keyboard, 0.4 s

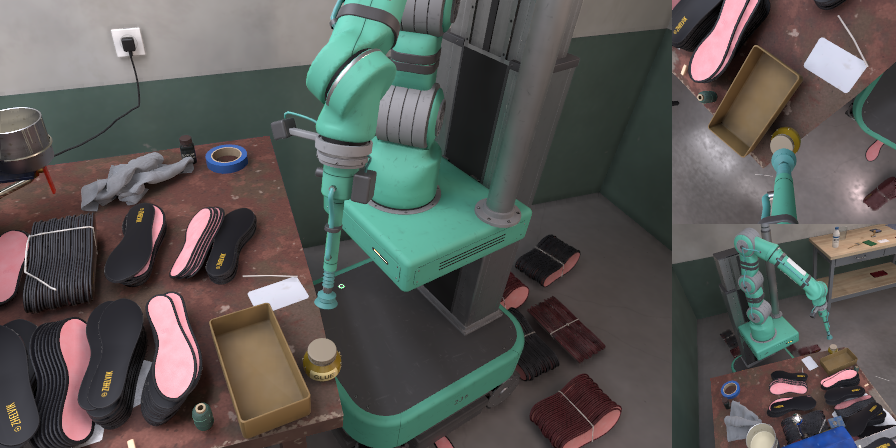R -7 526 480, -9 96 -26, 34 28 90, 40. Camera 637, 1 63 78, 100 -1 0

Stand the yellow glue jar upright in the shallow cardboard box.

> f3 w2
